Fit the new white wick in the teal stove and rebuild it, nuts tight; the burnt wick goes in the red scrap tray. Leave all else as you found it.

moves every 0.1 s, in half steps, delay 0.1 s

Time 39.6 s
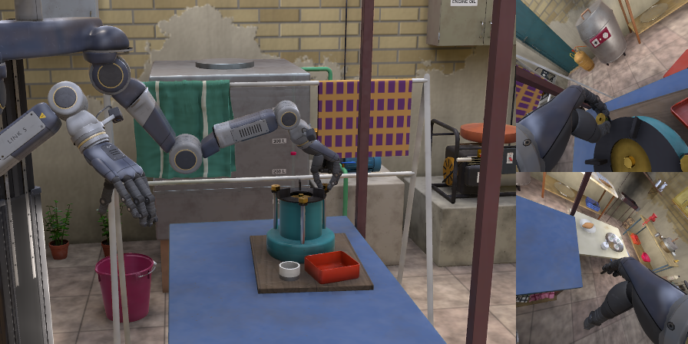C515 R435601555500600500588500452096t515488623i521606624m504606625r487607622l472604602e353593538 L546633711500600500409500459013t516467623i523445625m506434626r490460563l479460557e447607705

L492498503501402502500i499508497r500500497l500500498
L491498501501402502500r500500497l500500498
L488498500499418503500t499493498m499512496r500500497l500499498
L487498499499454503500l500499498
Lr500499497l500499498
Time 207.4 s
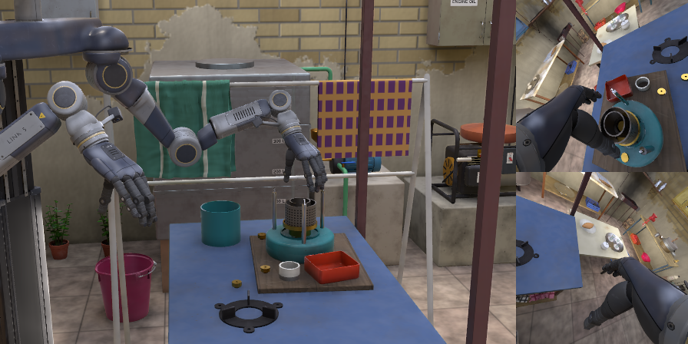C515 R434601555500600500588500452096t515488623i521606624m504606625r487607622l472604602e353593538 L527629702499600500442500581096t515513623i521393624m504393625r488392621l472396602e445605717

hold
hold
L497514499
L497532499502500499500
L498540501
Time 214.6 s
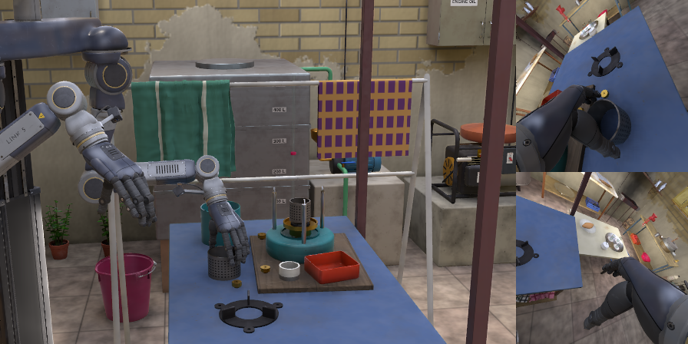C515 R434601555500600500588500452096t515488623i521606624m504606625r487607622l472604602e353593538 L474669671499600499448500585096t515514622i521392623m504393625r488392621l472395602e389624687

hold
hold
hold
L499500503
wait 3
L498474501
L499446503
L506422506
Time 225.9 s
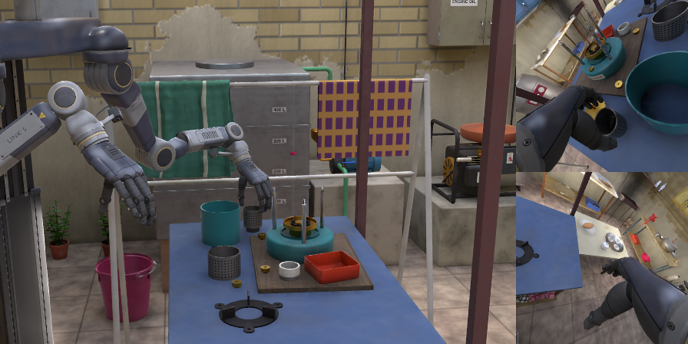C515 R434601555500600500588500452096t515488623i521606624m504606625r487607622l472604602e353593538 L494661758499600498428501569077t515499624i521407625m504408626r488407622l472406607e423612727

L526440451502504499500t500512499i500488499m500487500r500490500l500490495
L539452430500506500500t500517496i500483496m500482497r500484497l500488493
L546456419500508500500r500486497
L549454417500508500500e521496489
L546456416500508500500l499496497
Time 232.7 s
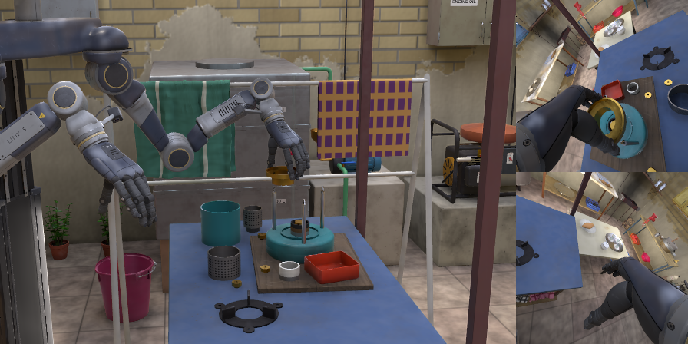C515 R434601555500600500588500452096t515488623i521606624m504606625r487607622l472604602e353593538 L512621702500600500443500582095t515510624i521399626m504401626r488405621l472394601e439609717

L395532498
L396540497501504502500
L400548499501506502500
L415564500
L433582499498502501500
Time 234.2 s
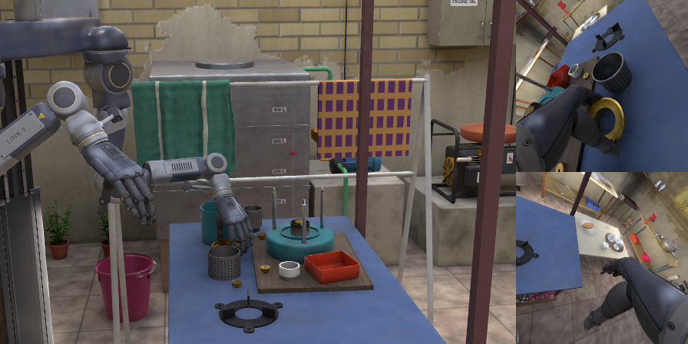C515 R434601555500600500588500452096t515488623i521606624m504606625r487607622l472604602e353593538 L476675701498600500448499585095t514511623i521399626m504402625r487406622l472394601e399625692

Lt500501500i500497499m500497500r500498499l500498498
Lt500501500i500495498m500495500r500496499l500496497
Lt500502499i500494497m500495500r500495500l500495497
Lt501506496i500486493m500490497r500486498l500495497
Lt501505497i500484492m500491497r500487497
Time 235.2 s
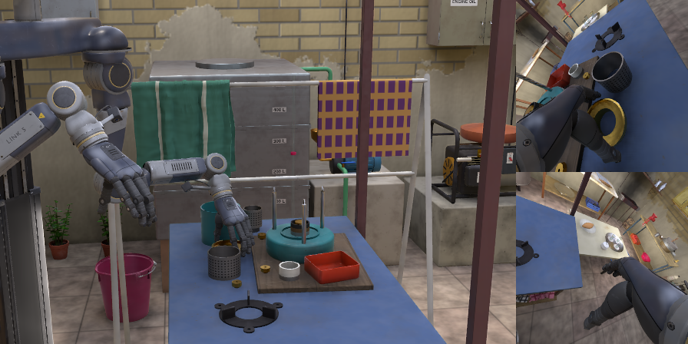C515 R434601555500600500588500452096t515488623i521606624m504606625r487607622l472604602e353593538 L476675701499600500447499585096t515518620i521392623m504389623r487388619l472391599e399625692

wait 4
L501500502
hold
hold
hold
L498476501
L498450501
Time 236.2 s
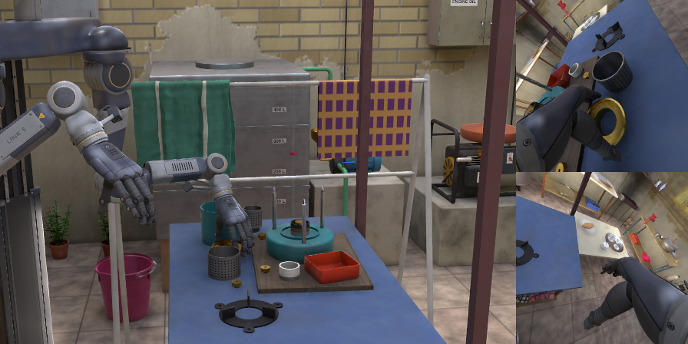C515 R434601555500600500588500452096t515488623i521606624m504606625r487607622l472604602e353593538 L477675701499600500447499585096t515517621i521393623m504389623r487388619l472391599e399625692

L504428500
L514416500t500496502i500505502m500504502r500504502l500507504
L539418502t500488504i500513502m500512503r500512503l500512507e538496545
L560428502500498500500t500488503i500513501m500512502r500512502l500511506
L573436503500496500500t500489502i501512500m500510501r500510501l500509504
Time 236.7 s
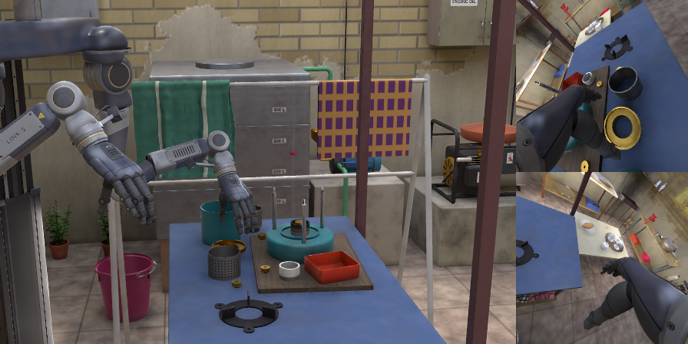C515 R434601555500600500588500452096t515488623i521606624m504606625r487607622l472604602e353593538 L481656701499600500448499585096t515513622i520399625m504393624r487393621l472399604e404625698

L578438500t500495500i501503499m500512500r500512500l500504502
L579438502499496498500t500499500i500503500m500505500r500506500
L578438503t500497500m500505500r500505500l500502501
L577438501499496498500t500494500m500503500r500503500
L577438501i500501500
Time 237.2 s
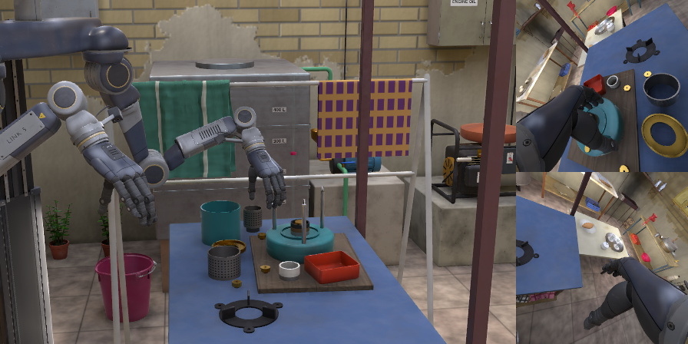C515 R434601555500600500588500452096t515488623i521606624m504606625r487607622l472604602e353593538 L503639702499600500445499583079t515503624i521410625m504407625r487407621l472407608e424618712

L577440501501496497500t500499500m500501500
L574444501t500495500i500503500m500502500
L559466500t500498500i501500500m500501500
L543492501501498497500i500499500
L524516501
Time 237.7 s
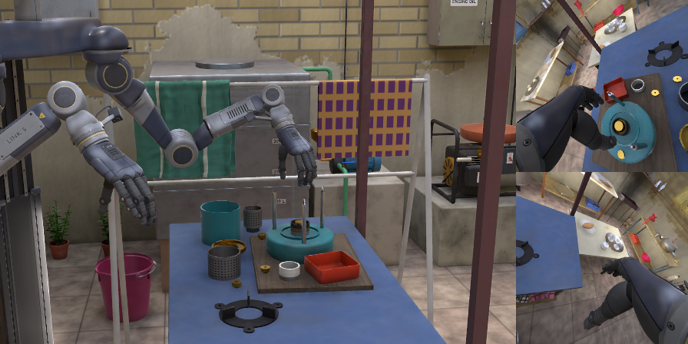C515 R434601555500600500588500452096t515488623i521606624m504606625r487607622l472604602e353593538 L523625702499600500443500582069t515495624i521412625m504411625r487410621l472409609e443606718

L507528500
L498520501
L498506501500500500500
hold
L497498499
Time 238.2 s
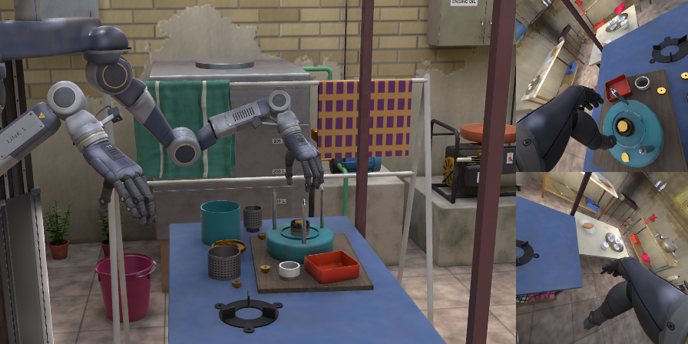C515 R434601555500600500588500452096t515488623i521606624m504606625r487607622l472604602e353593538 L527629702500600500442500582069t515495624i521410625m504411625r487410621l472409609e444605717

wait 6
L497498499
hold
hold
L496522500
L496552500
L497580499
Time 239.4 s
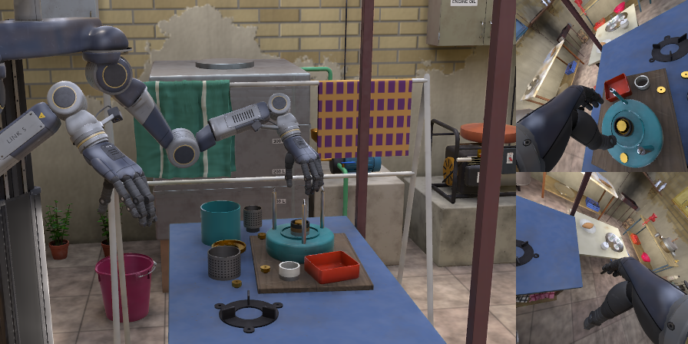C515 R434601555500600500588500452096t515488623i521606624m504606625r487607622l472604602e353593538 L527633702500600500442500582069t515495624i521410625m504411625r487410621l472409609e444606717

L497592499
L497588499e484514494
L497574499t500499500i500501500r500503500l501502501e489508498
L497556499t500491500i500505500m500502500
L498540501t500498500i500503500r500502500
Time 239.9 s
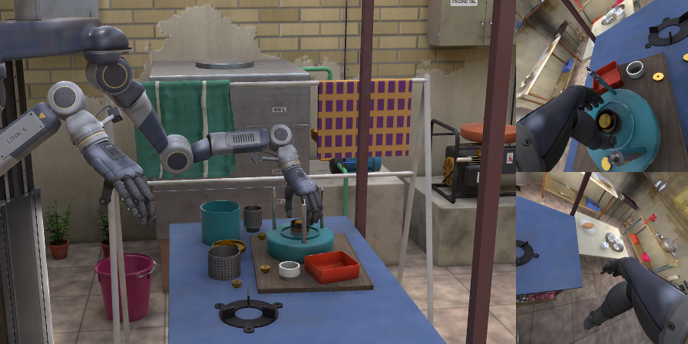C515 R434601555500600500588500452096t515488623i521606624m504606625r487607622l472604602e353593538 L527656702500600500442500582069t515495624i521411625m504411625r487412621l472410609e439610715

L498520501t500489500i500506500m500504500
L497504499t499503500i500499500m500501500
Li500499500
Lt500498500i500504500m500504500r500504500l500503500
Lt500496500i500505500m500505500r500505500l500504500
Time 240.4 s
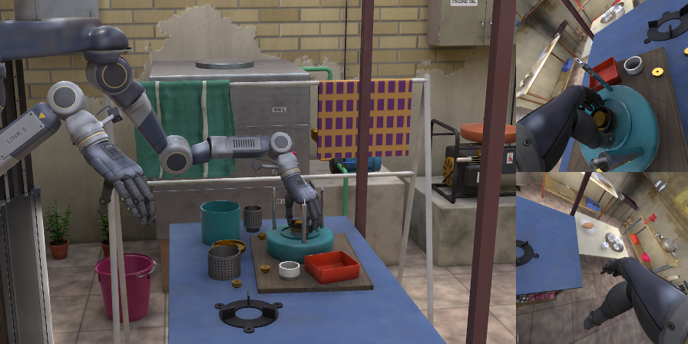C515 R434601555500600500588500452096t515488623i521606624m504606625r487607622l472604602e353593538 L527660702500600500442500582063t515492624i521414625m504414625r487413621l473411609e439611714

Li500505500m500505500r500505500l500504500
Lt500496500i500505500m500505500r500505500l500504500
Lt500496500i500505500m500505500r500505500l500504500
Li500505500m500505500r500505500l500504500
Lt500502500i500505500m499500500r500505500l500504500
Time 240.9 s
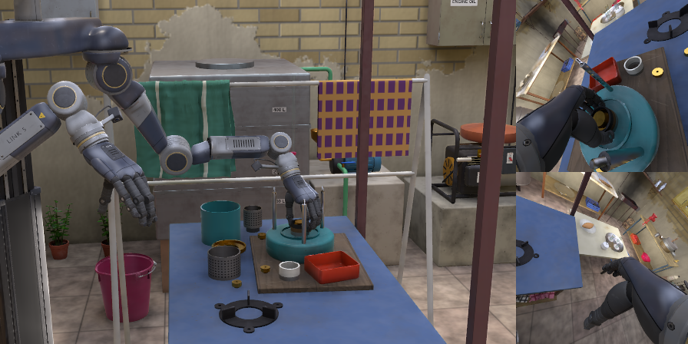C515 R434601555500600500588500452096t515488623i521606624m504606625r487607622l472604602e353593538 L527660702500600500442500582049t515486625i521422625m504421625r488421622l473419609e439611714

Lt501489498i500505499m500503499r500505500l500506500
Lt502475495i500511498m500506498
Lt503464491i500516497m500509498
Lt502467491m500510498
Lt503466491i499519496m500512498r500502500l500502500
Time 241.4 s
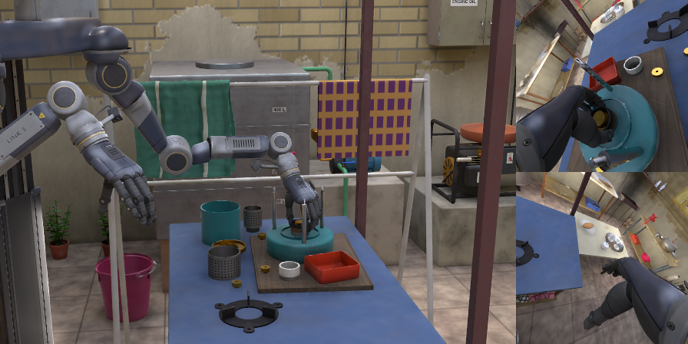C515 R434601555500600500588500452096t515488623i521606624m504606625r487607622l472604602e353593538 L527660702500600500442500582046t515483624i521424625m504421625r488427622l473425609e439611714

Lm501513497
Lr500502500
Lt503466490
hold
L497492499
L499488498
L499482498r500504499
L499478498
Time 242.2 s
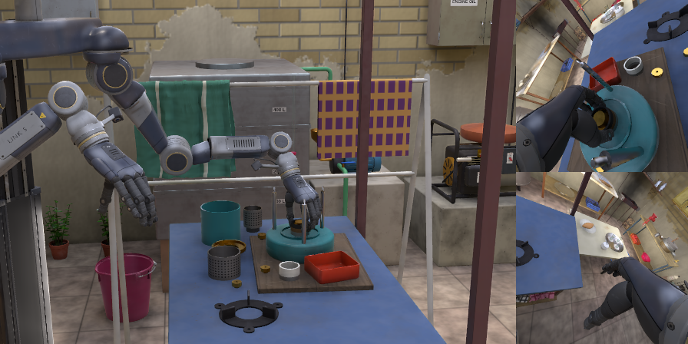C515 R435601555500600500588500452096t515488623i521606624m504606625r487607622l472604602e353593538 L527659702499600500442500582045t515483624i521424625m504421625r487428622l473427609e439611714

L497482499
hold
L497486499
hold
hold
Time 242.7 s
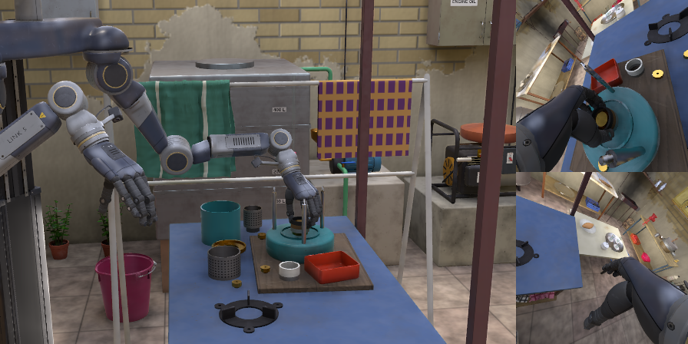C515 R434601555500600500588500452096t515488623i521606624m504606625r487607622l472604602e353593538 L527657702500600500442500582045t516483624i521424625m504422625r487430621l473427609e439610714

hold
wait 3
L496492498t501466490
hold
hold
L496484498
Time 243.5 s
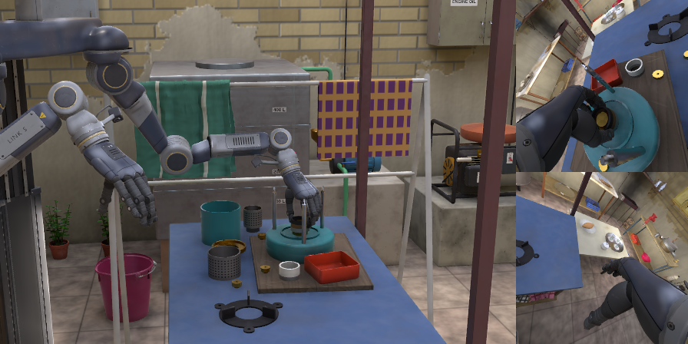C515 R434601555500600500588500452096t515488623i521606624m504606625r487607622l472604602e353593538 L527657702500600500442500581045t516483624i521424625m504422625r487430621l473427609e439610714

L496476498
L496472498
L496472498
L496474498
L496482500
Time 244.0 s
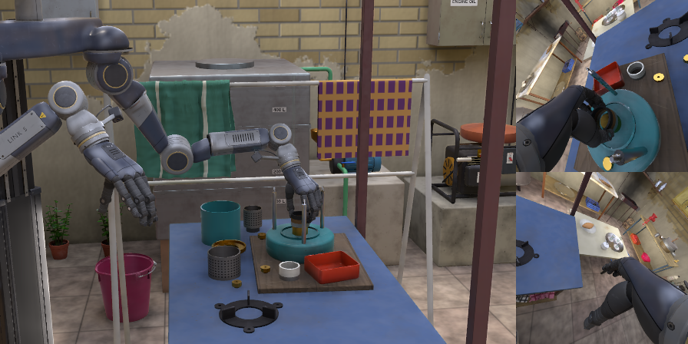C515 R434601555500600500588500452096t515488623i521606624m504606625r487607622l472604602e353593538 L527652702500600500442500582045t515483624i521424625m504421625r487430621l473427609e439610715

L498494501
hold
L498504501
hold
L497494499
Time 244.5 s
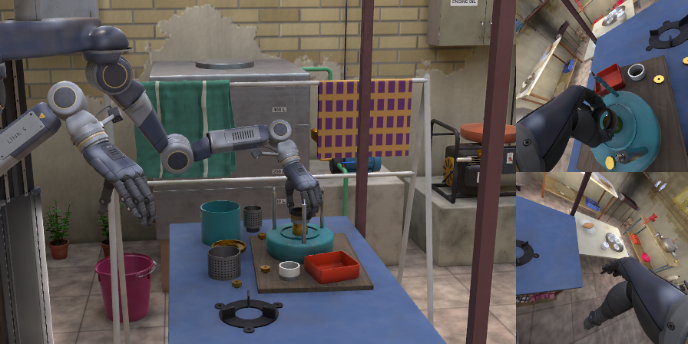C515 R434601555500600500588500452096t515488623i521606624m504606625r487607622l472604602e353593538 L527651702500600500442500582045t515483624i521424625m504421625r487430621l473427609e439610715

L497474499
L497452499
L498428501
L499408498500498500500
L504406483500494500500
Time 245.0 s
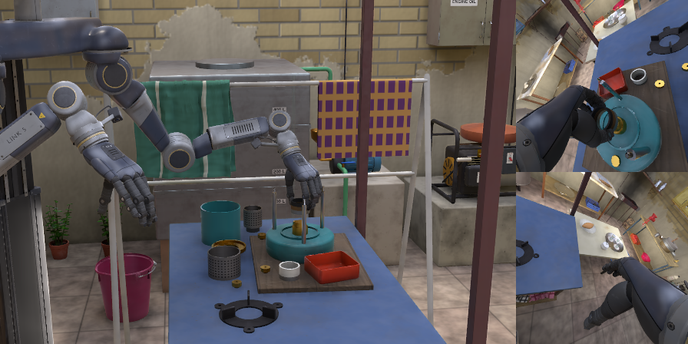C515 R434601555500600500588500452096t515488623i521606624m504606625r487607622l472604602e353593538 L527641702500600500442500582045t515483624i521424625m504421625r487430621l473427609e441608716

L510418463498490501500
L520442438500484500500
L526466417500476500500
L531484407500474500500
L533496403500472500500e521494466
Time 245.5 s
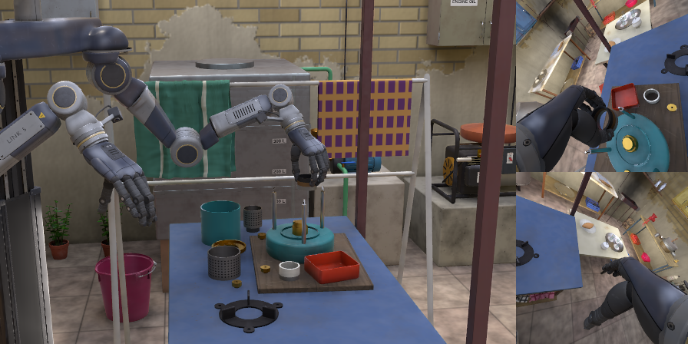C515 R434601555500600500588500452096t515488623i521606624m504606625r487607622l472604602e353593538 L531623689500600500432500573045t515483624i521424625m504421625r487430621l473427609e447605713

L532508404500472500500
L529520411499474498500
L524544426499478498500
L518570446499484498500
L508588471499490498500
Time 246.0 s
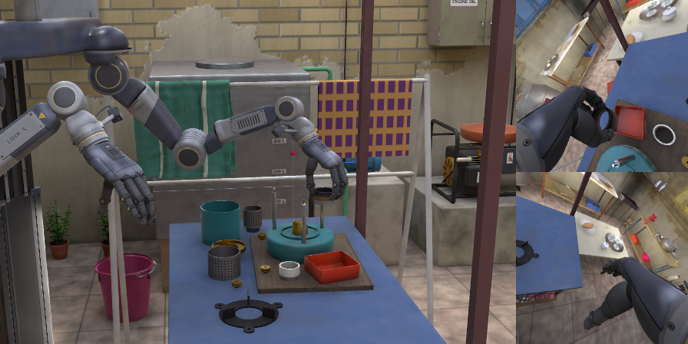C515 R434601555500600500588500452096t515488623i521606624m504606625r487607622l472604602e353593538 L541627665500600500416500554045t515483624i521424625m504421625r487430621l473427609e452604702

L501600490
L498602501t500466490i499520496r501503500
L498594504
L497572502
L498546501
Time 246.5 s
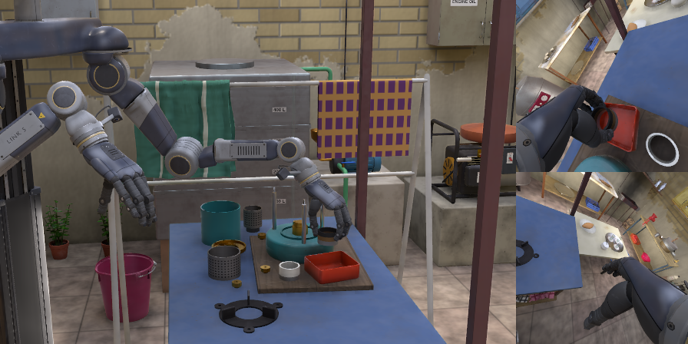C515 R434601555500600500588500452096t515488623i521606624m504606625r487607622l472604602e353593538 L542653660500600500414500551045t515483624i521424626m504421625r487429622l473427609e447609698

L498522501
hold
L497498502
hold
hold
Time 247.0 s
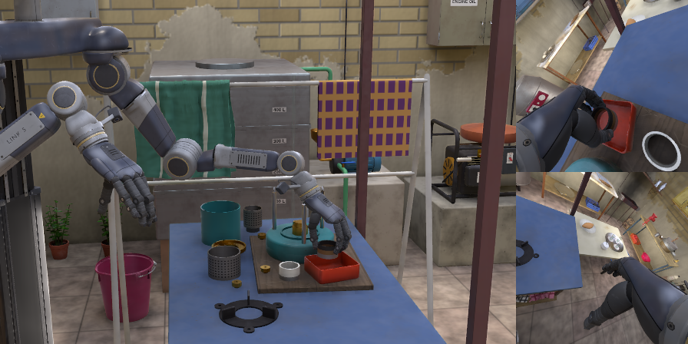C515 R434601555500600500588500452096t515488623i521606624m504606625r487607622l472604602e353593538 L542660660500600500414500551045t514483624i521424626m504421625r487429622l473427609e446610697

hold
hold
Lt502466490r501503499
L498498501
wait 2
L499518503
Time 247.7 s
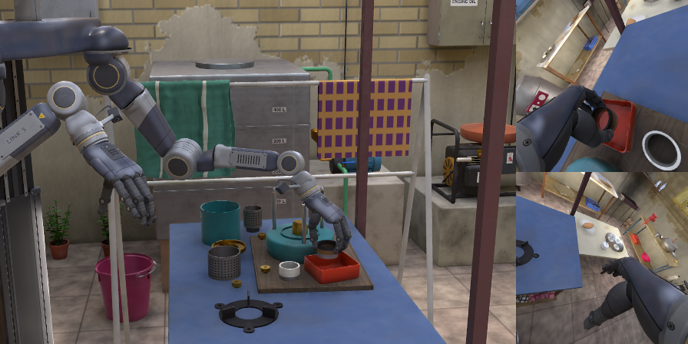C515 R434601555500600500588500452096t515488623i521606624m504606625r487607622l472604602e353593538 L542660661500600500414500551045t514483624i521424626m504421625r488429621l473427609e446610697

L498538504
L497546502
L497544499
L497534499
L498522501t502474494i499515497m500510498r500502500
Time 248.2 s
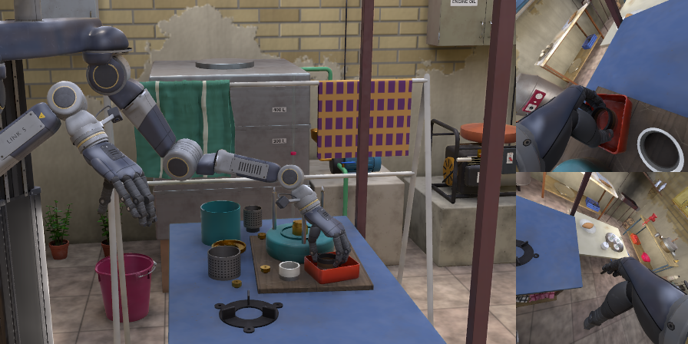C515 R434601555500600500588500452096t515488623i521606624m504606625r487607622l472604602e353593538 L542671661500600500414500551045t514483624i521424626m504421625r488429621l473427609e446609696

Lt501491499i500505499m500503499r500501500
L498500501t500501500i500499500m500499500r500499500l500499500
Lt499502500i500498500m500498500r500497500l500497500
Lt499503500i500497500m500497500r500496500l500496500
Lt500503500i500496500m500496500r500495500l500495500
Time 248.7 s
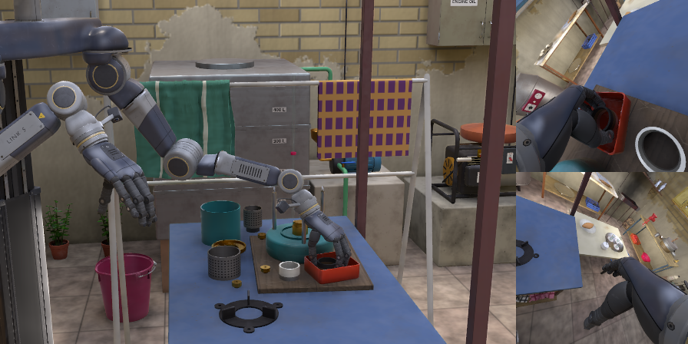C515 R434601555500600500588500452096t515488623i521606624m504606625r487607622l472604602e353593538 L542673661500600500414500551050t515486625i521422626m504419626r488427622l473425609e447609696

Lt500507500i500493500m500493500r500489500l500492500
Lt500505500i500496500m500497500
Lt500502500m500500499l500495500
Lm500502500l500496500
hold
hold
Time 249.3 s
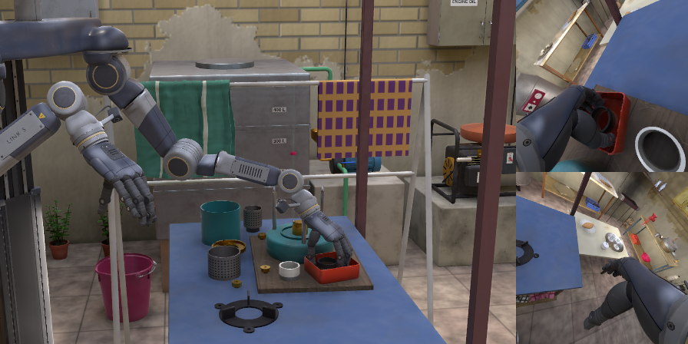C515 R434601555500600500588500452096t515488623i521606624m504606625r487607622l472604602e353593538 L542673661500600500414500551060t515491625i521416626m504415625r487416622l472414609e447609696

L498474501
L496448500
L493432500501504502500
L486430500501510502500e503496517
L475448497500522500500
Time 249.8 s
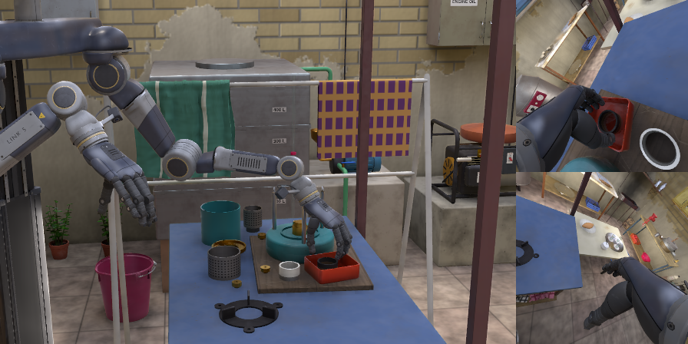C515 R434601555500600500588500452096t515488623i521606624m504606625r487607622l472604602e353593538 L541661661500600500415500553060t515491625i521416626m504416625r487416622l472413609e446610697

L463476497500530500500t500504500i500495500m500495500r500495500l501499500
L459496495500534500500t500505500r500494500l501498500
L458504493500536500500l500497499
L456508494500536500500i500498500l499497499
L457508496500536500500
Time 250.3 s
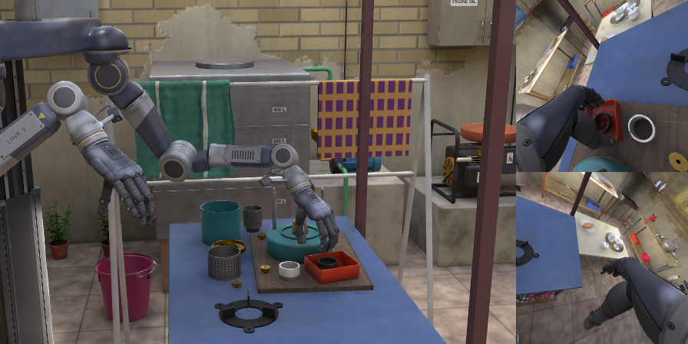C515 R434601555500600500588500452096t515488623i521606624m504606625r487607622l472604602e353593538 L532657659500600500434500575069t514495625i521411626m504411625r487410622l473411609e443612701

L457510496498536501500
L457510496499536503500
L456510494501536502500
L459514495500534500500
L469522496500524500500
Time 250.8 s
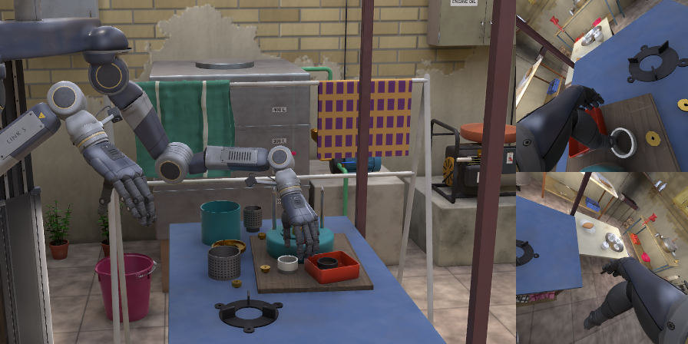C515 R434601555500600500588500452096t515488623i521606624m504606625r487607622l472604602e353593538 L520661658500600500464500593070t515496625i521411626m504411625r487410622l473411609e440613702

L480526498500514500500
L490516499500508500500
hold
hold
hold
